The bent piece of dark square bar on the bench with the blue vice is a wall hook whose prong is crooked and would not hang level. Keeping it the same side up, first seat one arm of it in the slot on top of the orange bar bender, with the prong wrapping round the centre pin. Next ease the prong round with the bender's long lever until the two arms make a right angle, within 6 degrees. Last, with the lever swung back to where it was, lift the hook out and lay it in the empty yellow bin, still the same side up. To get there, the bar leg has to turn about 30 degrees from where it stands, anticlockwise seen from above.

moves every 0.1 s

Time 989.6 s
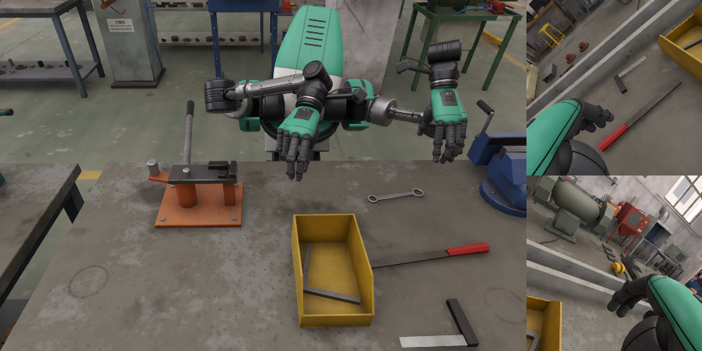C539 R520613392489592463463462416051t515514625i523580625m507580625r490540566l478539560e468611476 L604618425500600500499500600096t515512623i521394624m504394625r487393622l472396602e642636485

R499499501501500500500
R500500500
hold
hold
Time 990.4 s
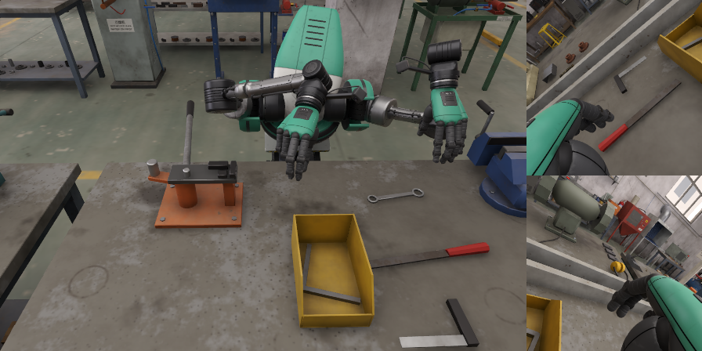C539 R520614392489592463463462415051t515514625i523580625m507580625r490540566l478539560e468610476 L604618425500600500499500600096t515512623i521394624m504394625r487393622l472396602e642636485

hold
hold
hold
hold
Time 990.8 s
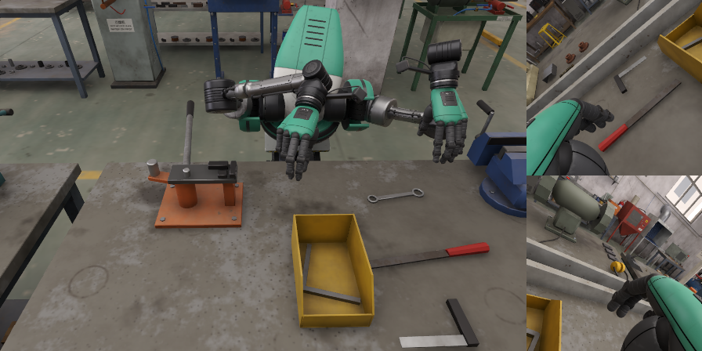C539 R520614392489592463463462415051t515514625i523580625m507580625r490540566l478539560e468610476 L604618425500600500499500600096t515512623i521394624m504394625r487393622l472396602e642636485

done
